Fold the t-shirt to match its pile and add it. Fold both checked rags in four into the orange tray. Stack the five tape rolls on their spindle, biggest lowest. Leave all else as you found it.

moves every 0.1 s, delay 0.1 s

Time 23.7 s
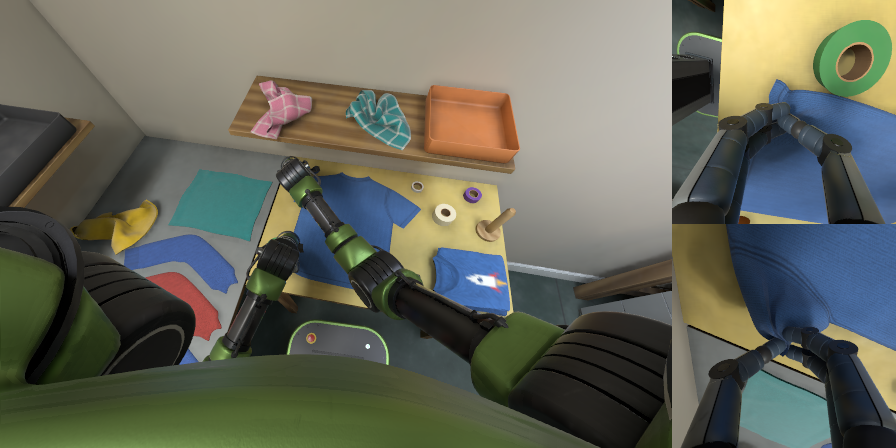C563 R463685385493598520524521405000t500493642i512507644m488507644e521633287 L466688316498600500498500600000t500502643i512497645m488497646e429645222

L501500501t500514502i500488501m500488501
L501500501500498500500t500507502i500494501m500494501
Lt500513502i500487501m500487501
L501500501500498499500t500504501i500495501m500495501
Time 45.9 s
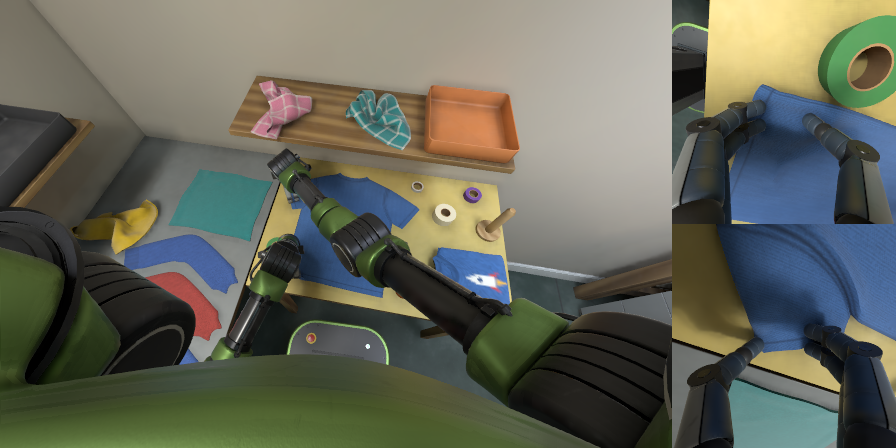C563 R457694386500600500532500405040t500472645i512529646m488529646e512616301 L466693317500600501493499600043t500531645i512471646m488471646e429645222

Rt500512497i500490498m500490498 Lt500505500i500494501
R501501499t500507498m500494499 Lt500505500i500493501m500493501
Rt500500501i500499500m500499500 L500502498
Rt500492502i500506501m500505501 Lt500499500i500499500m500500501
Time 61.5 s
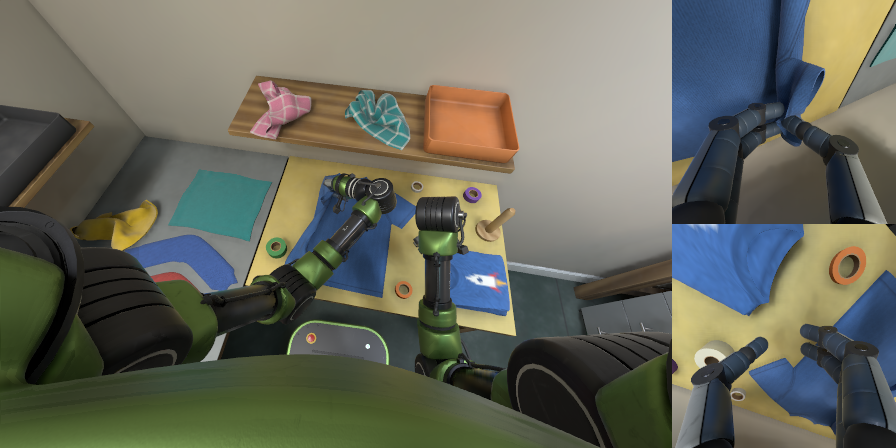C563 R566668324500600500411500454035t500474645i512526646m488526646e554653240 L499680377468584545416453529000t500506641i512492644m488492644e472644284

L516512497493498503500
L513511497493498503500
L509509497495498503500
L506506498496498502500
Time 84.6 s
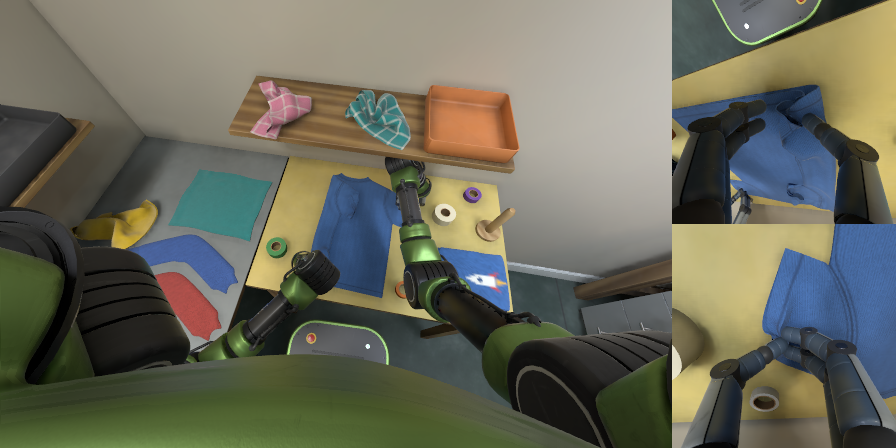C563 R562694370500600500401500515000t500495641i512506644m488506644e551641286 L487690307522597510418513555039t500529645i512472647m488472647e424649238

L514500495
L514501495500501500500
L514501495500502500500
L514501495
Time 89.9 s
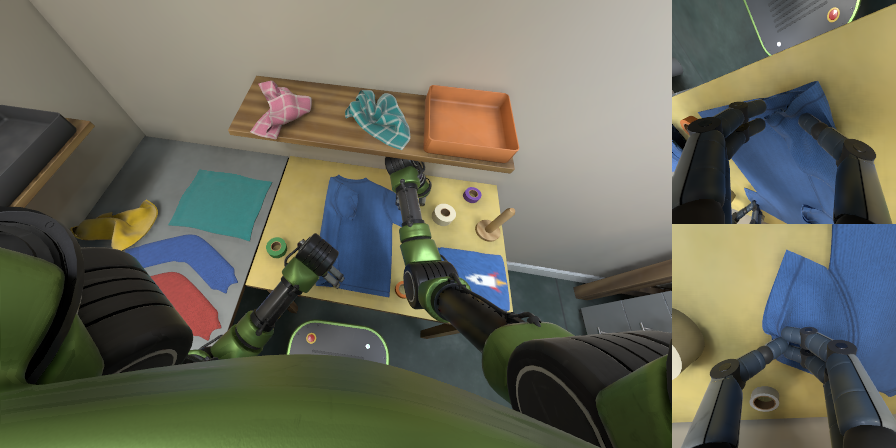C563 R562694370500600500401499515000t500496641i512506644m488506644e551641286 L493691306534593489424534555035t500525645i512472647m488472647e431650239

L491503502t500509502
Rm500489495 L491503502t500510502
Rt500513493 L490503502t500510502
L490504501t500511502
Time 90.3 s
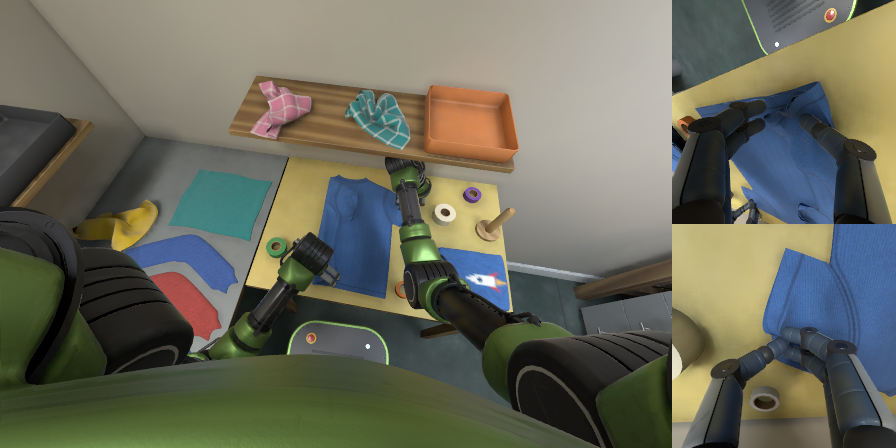C563 R562694370500600500401499515000t500496641i512506644m488506644e551641287 L490691307534593489424534555036t500525645i512472647m488472647e431650238

Ri500488495 L490504501t500512502
L490504501
L491504501t500513502
Lt500513502
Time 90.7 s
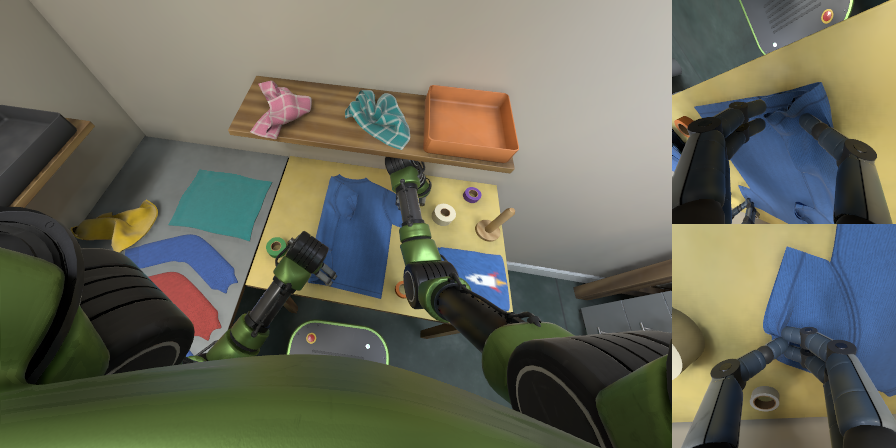C563 R562694370500600500401499515000t500496641i512506644m488506644e551641287 L487691307534593489424534555036t500526645i512472647m488472647e431650236

Rm500488495 Lt500514502
Lt500514502
Lt500515502
hold
R500502499 L500500500500500500500t500515502
Rt500514493 L499498499
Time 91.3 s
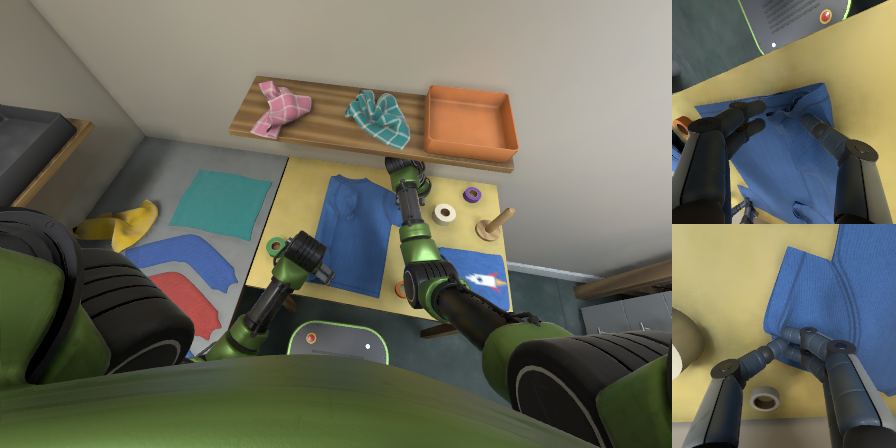C563 R562694370499600500401499515000t500496641i512506644m488506644e551641287 L486691308534594489424534556040t500529645i512472647m488472647e431650236

L499496499500501501500t500515502
L499490499500502503500
L499484499501504505500t500508501
L495481501502507507500t500503501
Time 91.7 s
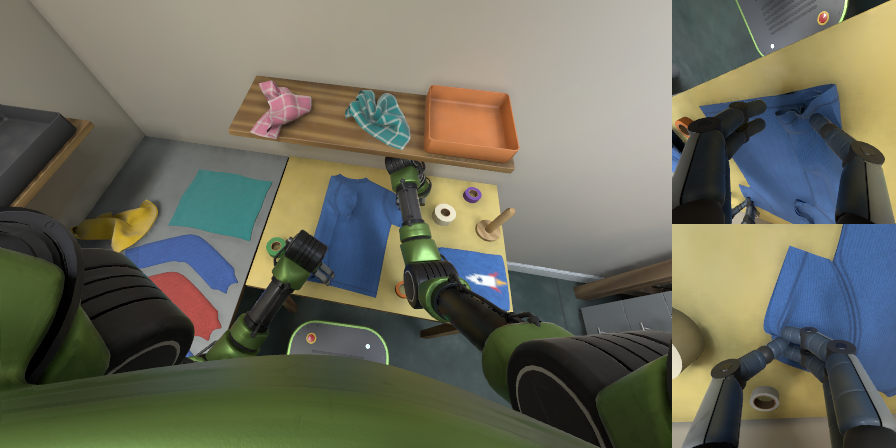C563 R562694370500600500401500515000t500496641i512506644m488506644e551641287 L486688308531594489424531557051t500541647i512472647m488472647e431650237

L489482502503510508500t500493500
L480484505504512509500t500489499
L473486507504513510500t500489498
L467487508504512510500
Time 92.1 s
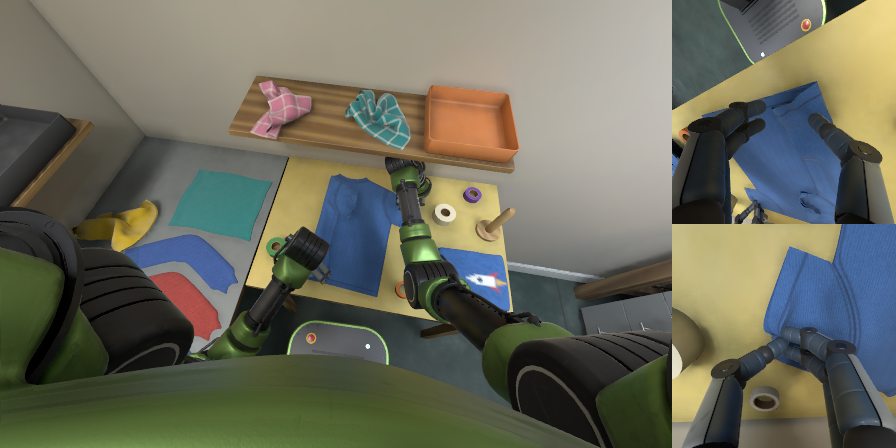C563 R562694370500600500401500515000t500496641i512506644m488506644e551641286 L479682309519598490430521568042t500531646i512472647m488472647e431650237

L464488508503512510500
L463489509503512510500
L463491510503512509500t500499500
L463492511504512507500
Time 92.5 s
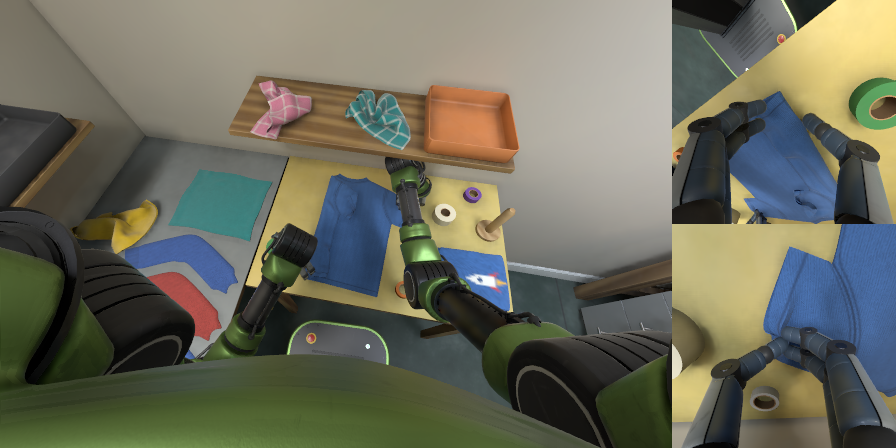C563 R563694370500600500401500515000t500496641i512506644m488506644e551641286 L469679312509599491437513577040t500529645i512472647m488472647e432649234

L462493511505511506500
L462493512505511504500
L463494513505511503500
L466495512504510503500
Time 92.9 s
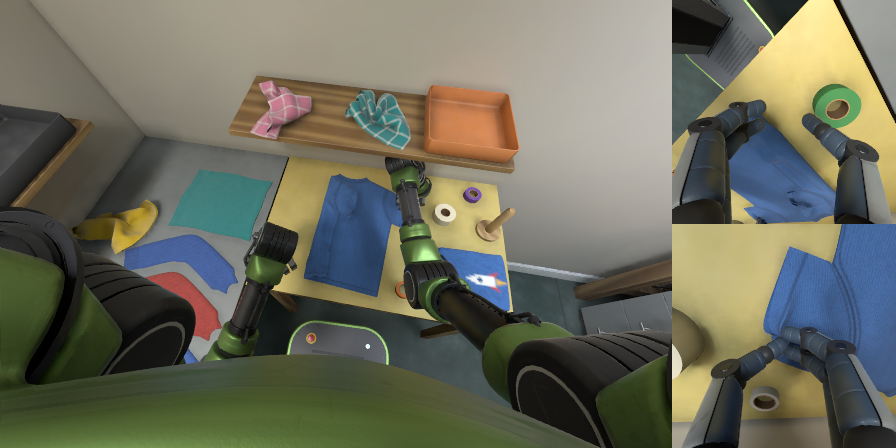C563 R563694370500600500401500515000t500496641i512506644m488506644e551641286 L457677316503600495447506584039t500529645i512472647m488472647e435648228

L470497511504509503500
L477498509504507502500
L483499507503505502500
hold
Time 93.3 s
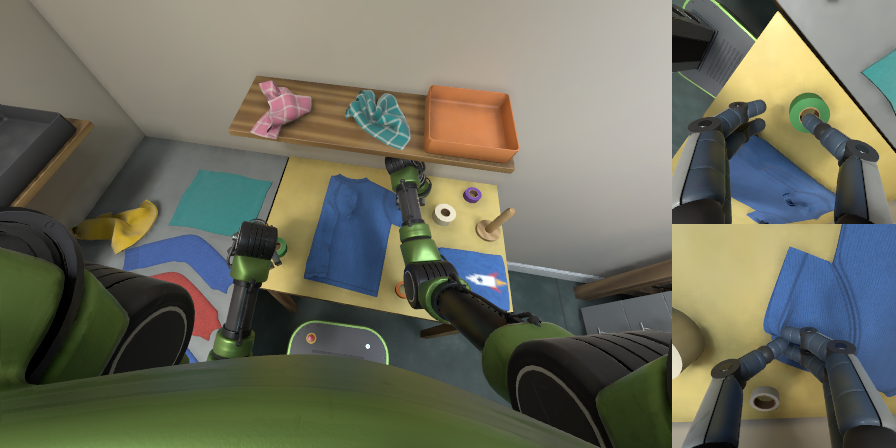C563 R563694370500600500401500515000t500496641i512506644m488506644e551641286 L448676320501600499455502589039t500529645i512472647m488472647e439648225

hold
hold
hold
R500500499500500499500
R499501498501500497500
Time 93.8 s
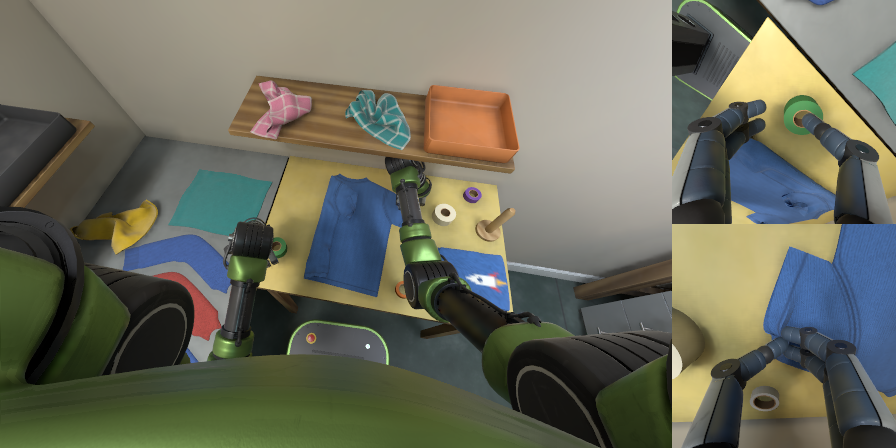C563 R563694370500600500401500515000t500496641i512506644m488506644e551641286 L447676320500600499455501589039t500529645i512472647m488472647e439648225

R498500498502500495500
R497498498502500493500m500488494
R495496497503500491500
R494493498503500489500
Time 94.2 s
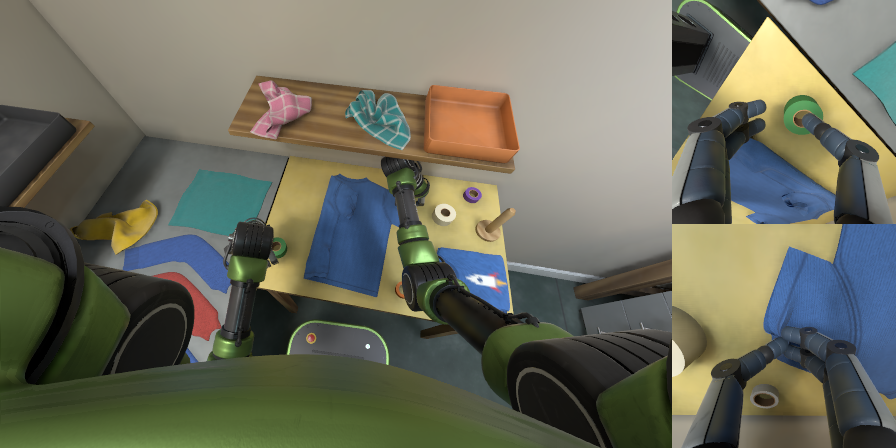C563 R562694369506600502401506515000t500496641i512506644m488506644e550641285 L447676320500600499455501589039t500529645i512472647m488472647e439648224

R493492498504499488500i500487494
R493490499505499487500
R492489499506498488500
R491489500507497489500
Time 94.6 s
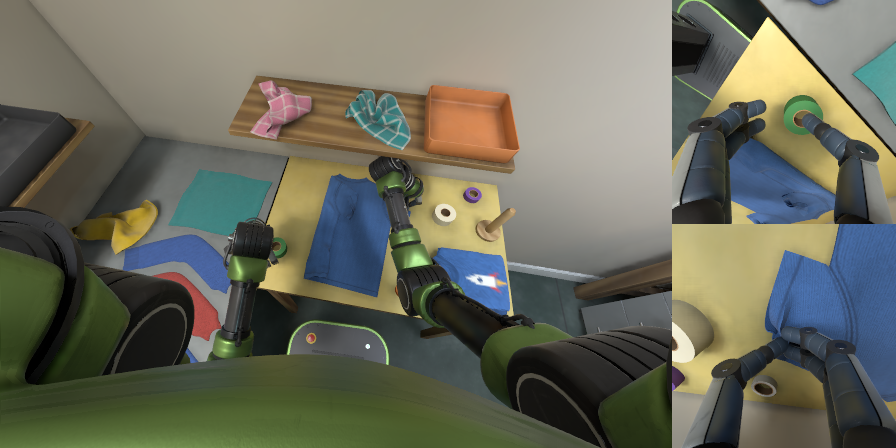C563 R560690369521597508403520515000t500496641i512506644m488506644e547642283 L447676320500600499455501589039t500529645i512472647m488472647e439648224

R490488500507496489500
R489488500507496489500
R488486501507496489500
R487487501507496490500
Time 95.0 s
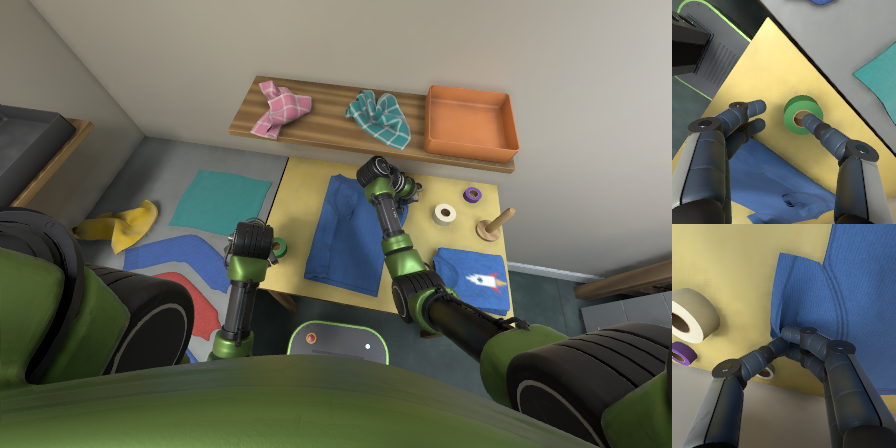C563 R557687370531594516405529512000t500496641i512506644m488506644e544643280 L447676320500600499455501589039t500529645i512472647m488472647e439648224

R486487501507495491500
R485487501508494492500
R485486501508494493500
R485486501508494494500
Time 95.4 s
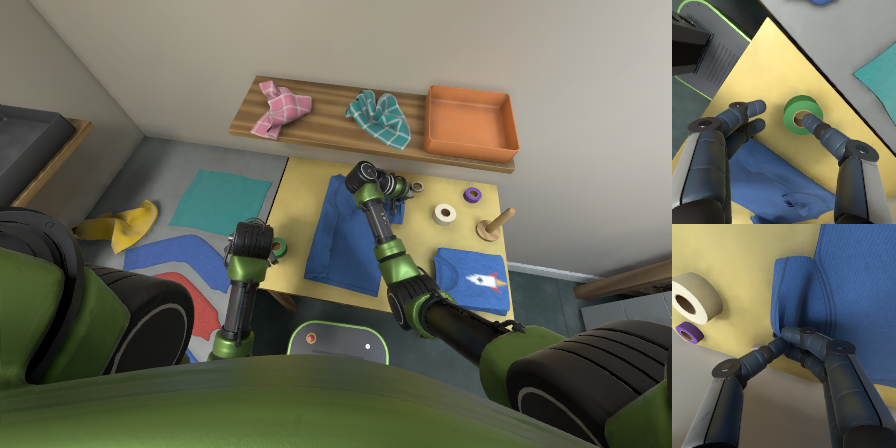C563 R552682371539588526408538509000t500497641i512506644m488506644e542644277 L447676320500600499455501589039t500529645i512472647m488472647e439648224

R484487501508494495500
R484488501508494495500
R483489501507494495500
R482490502507495495500
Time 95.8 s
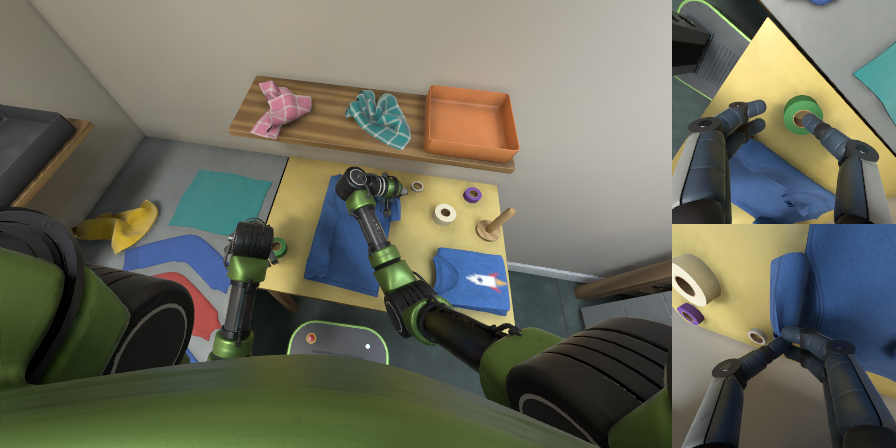C563 R547679372542584535410542507000t500497641i512506644m488506644e541645274 L447676320500600499455501589039t500529645i512472647m488472647e439648225

R482491502506495496500
R482492502505495497500
R482492502503496498500
R482492502503496499500
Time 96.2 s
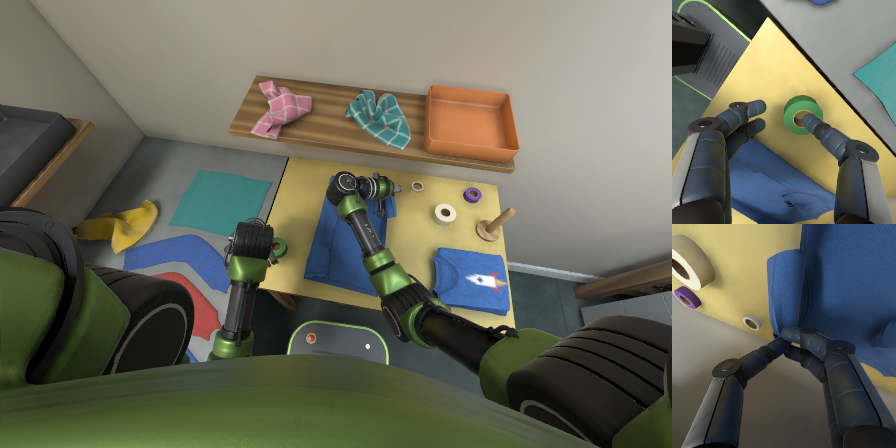C563 R540676373543580543411546504000t500497641i512506644m488506644e539646272 L447676320500600499455501589039t500529645i512472647m488472647e439648225

R481493503503496499500
R481494503503496499500
R480496503502497499500m500487494
R480498503501497499500
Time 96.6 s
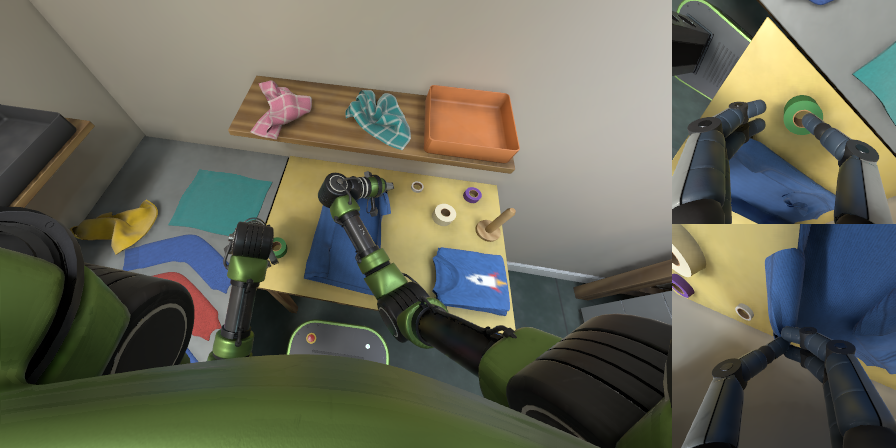C563 R535674374542578546411546502000t500497641i512506645m488506644e537645273 L447676320500600499455501589039t500529645i512472647m488472647e439648225

R480500503499498500500
R481503503497499501500
R481504503496499502500
R482506503496499502500
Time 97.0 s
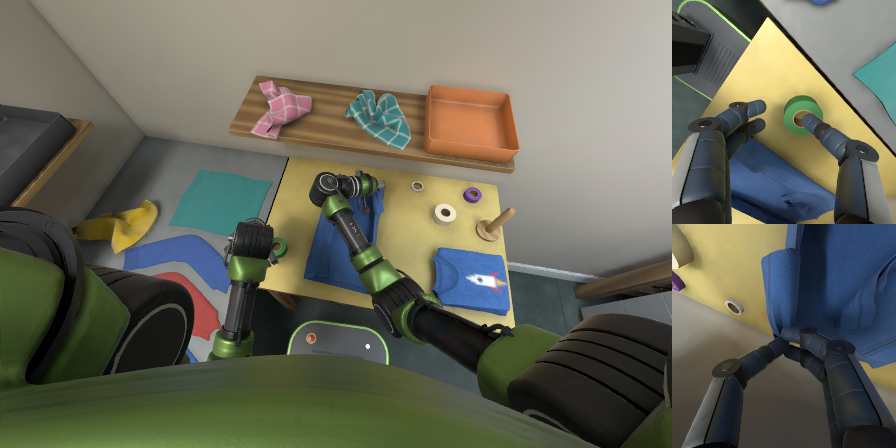C563 R528675376541579545411546500000t500497641i512506645m488506644e534643276 L447676320500600499455501589039t500529645i512472647m488472647e439648225

R482507503496500502500
R483508503496500502500 L500499499
R483508502496500502500
R482508503495500502500
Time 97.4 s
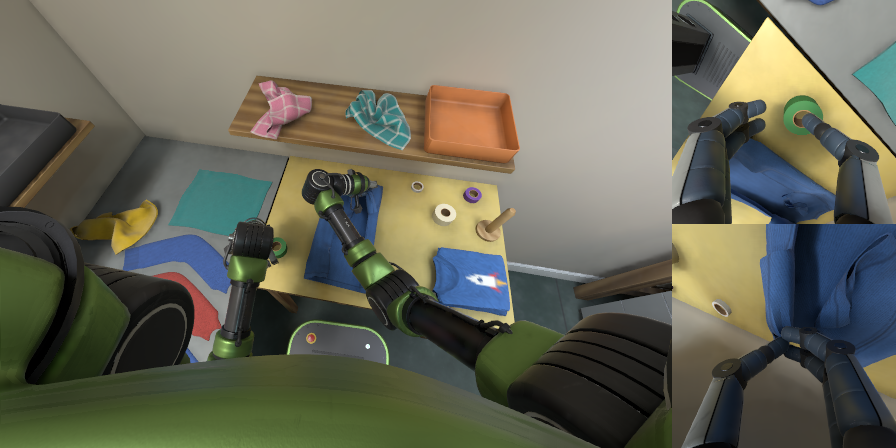C563 R523678377539582542410544498000t500497641i512506645m488506644e530641280 L447676320500600499455501589039t500529645i512472647m488472647e439648225

R482508503495500502500
R482508503495500502500
R483509503495500503500
R484509503495500503500
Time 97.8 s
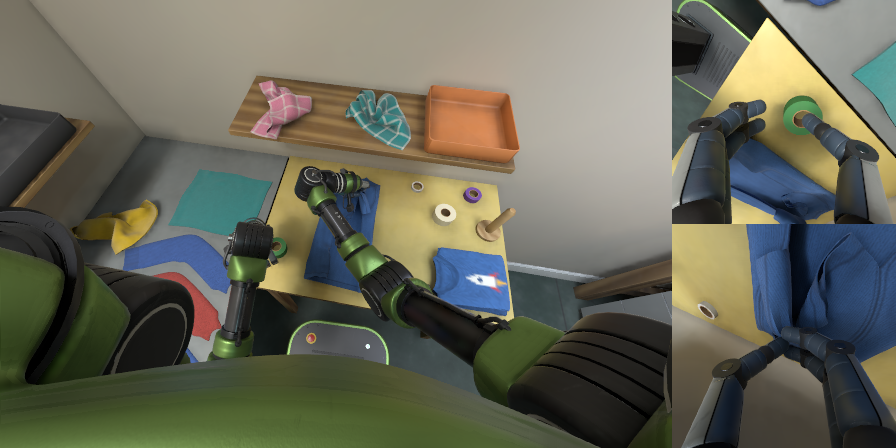C563 R517681378538585537410543495000t500497641i512506644m488506644e526637284 L447676320500600499455501589039t500529645i512472647m488472647e439648224

R486509502496500503500
R488508501496500502500
R490506501
R493504501498500501500
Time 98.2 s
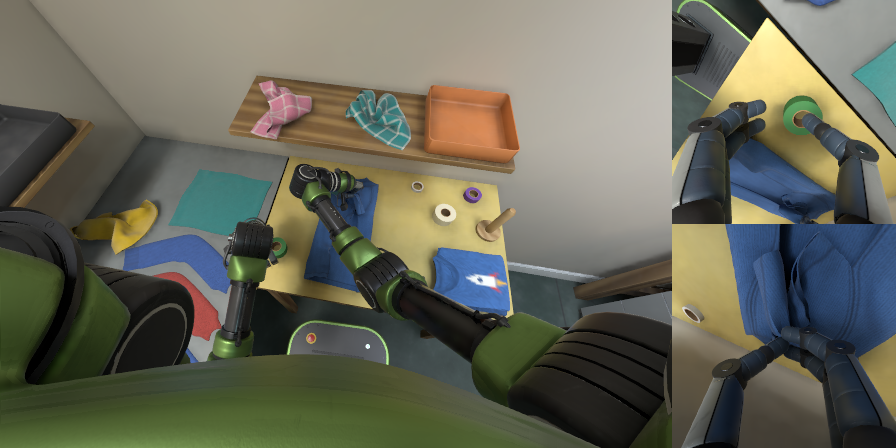C563 R512684379536587533409540493000t500497641i512506644m488506644e524634287 L447676320500600499455501589039t500529645i512472647m488472647e439648224

hold
hold
R500500499
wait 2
R500500499
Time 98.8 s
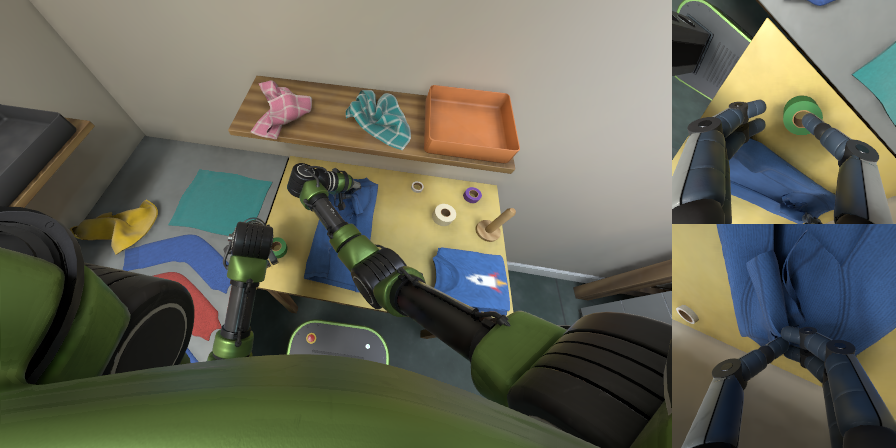C563 R511684379535588532408539493000t500497641i512506644m488506644e523633288 L447676320500600499455501589039t500529645i512472647m488472647e439648224

R498500499499501501500
R496502500498501501500
R494502501497500501500
R492504501497500501500
R490504502497500501500
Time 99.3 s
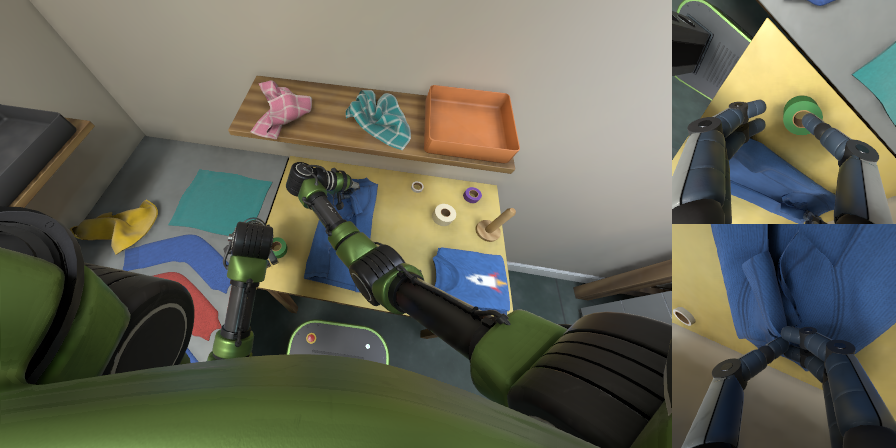C563 R509685379535589530408538492000t500497641i512506644m488506645e521631290 L447676320500600499455501589039t500529645i512472647m488472647e439648224

R488505501496501501500
R488505502496501501500t500514493
R489505501496501500500
R491504501496501500500
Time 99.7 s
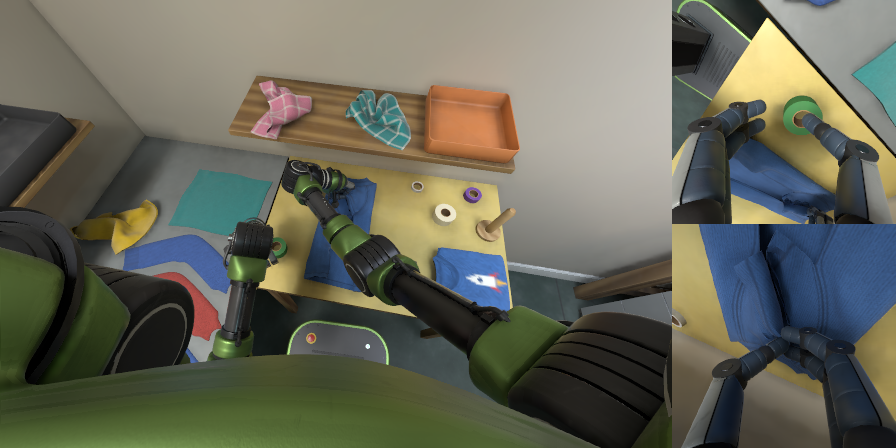C563 R505687380535590525408538492000t500497641i512506645m488506645e517626294 L447676320500600499455501589039t500529645i512472647m488472647e439648224

R494503501497501500500i500487494
R496502500
hold
R499500499
